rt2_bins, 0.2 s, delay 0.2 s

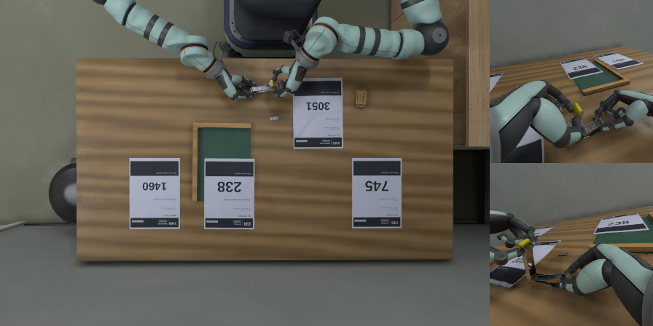R 498 -101 19, -4 87 -50, 100 5 0, 1, tips 13 31 105, 14 51 106, 5 38 52. L 496 -46 70, 3 -64 -77, -100 -5 0, 6, tips 16 -25 91, 15 -49 93, 5 -37 53. Base. Camera 707 -149 1313, 1 2 -100, 0 100 2

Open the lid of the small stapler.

0 128 128 128 128 128 128 255 128 128 128 128 128 128 128 128 128 127 146 122 109 128 128 255 128 128 128 128 128 128 128 128 128 128 128 128
